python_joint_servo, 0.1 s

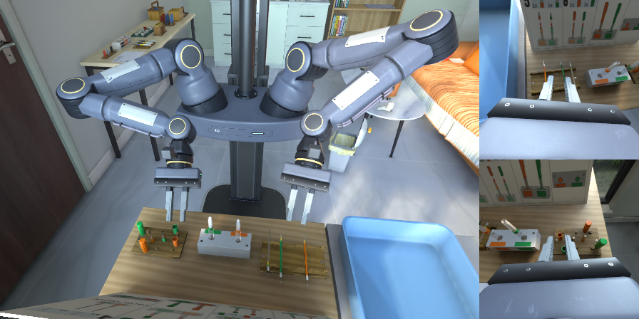R joints 45 84 61 121 24 -72 87, 530 -122 853, 76 6 -64, 8 -100 0, 22. L joints 40 53 43 123 29 -41 102, 529 171 887, 73 -16 -66, -22 -98 0, 22. Torso joints 540. Base. Camera 968 84 1401, -78 -8 -62, -11 99 0
right.servo_j([0.791, 1.460, 1.059, 2.120, 0.426, -1.257, 1.510])
right.gripper.move(0.022)
left.servo_j([0.705, 0.920, 0.755, 2.154, 0.501, -0.723, 1.782])
left.gripper.move(0.022)
torso.move(0.540)
base.move(0.000, 0.000, 0.000)

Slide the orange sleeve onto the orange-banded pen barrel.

right.servo_j([0.790, 1.466, 1.054, 2.107, 0.420, -1.247, 1.508])
left.servo_j([0.699, 0.911, 0.751, 2.150, 0.521, -0.710, 1.776])
